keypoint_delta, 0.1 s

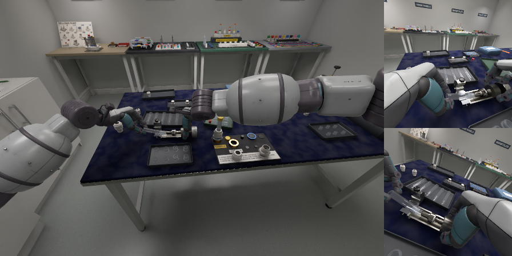R -34 473 533, -20 98 -1, -6 0 100, 24, tips 21 26 153, 22 86 155, 9 56 78. L -225 450 523, 57 82 3, 5 0 -100, 4, tips 22 -41 152, 24 -74 155, 9 -55 79. Base. Head -1 40. Camera 505, 0 65 76, 100 0 0

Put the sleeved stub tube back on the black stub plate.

R500499500499500515501500484t503534491i505467489m500499501 L513479501474517502474517493t501487496i502513495m500500500 B500500500 E499500
